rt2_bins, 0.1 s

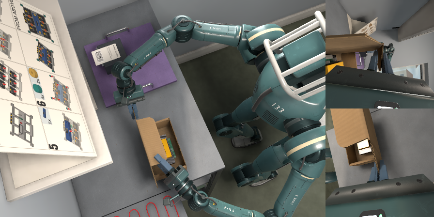R 602 -133 964, 2 52 -85, 100 -3 1, 2. L 570 76 1015, 45 -88 15, -31 0 95, 13. Base. Camera 594 409 2301, -7 -37 -93, -95 30 -4

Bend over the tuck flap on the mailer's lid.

0 128 128 128 128 128 128 255 127 129 130 128 144 128 188 128 128 128
